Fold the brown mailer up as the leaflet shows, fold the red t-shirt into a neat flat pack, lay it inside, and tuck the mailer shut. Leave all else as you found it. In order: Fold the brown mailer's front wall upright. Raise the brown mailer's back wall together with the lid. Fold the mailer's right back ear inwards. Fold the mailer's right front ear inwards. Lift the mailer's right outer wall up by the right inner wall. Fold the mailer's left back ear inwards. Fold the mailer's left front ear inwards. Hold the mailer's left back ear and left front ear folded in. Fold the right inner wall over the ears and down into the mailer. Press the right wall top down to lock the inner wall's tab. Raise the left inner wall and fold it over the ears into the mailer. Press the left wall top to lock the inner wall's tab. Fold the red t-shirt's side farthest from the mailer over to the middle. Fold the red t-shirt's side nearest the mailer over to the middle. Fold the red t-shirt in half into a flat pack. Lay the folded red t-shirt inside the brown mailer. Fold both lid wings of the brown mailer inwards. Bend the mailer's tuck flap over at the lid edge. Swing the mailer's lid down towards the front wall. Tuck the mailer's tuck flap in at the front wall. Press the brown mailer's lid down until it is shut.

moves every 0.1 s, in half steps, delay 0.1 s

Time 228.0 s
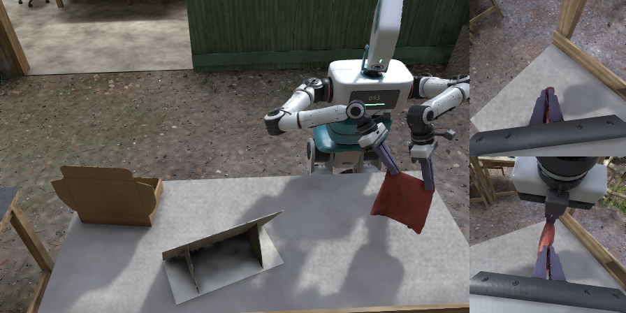C542 R639740486551568447435491425006e537721539 L662741467526590465435490425006e703686537

R510496511499520503500 L496496495500520500500
R510496511500520500500 L498496494500520500500
R510496511500520500500e523476488 L497496497498520501500
R512496511500520500500 L495498497498520501500
R512498511501520502500 L495498497501520502500
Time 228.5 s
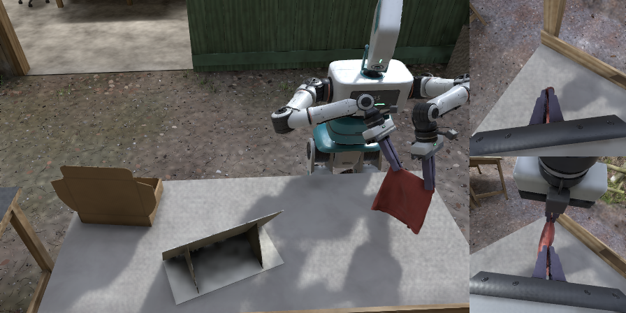C542 R642739489540568438422490439006e545715535 L661740466518590461422489439006e708686538

R511500509499520503500 L495500497501520502500
R511500509498518501500 L496500499498520501500
R511500509500520500500 L494500500498520501500
R511500509501520502500 L493498498501520502500
R513500508499520503500 L495500497501520502500
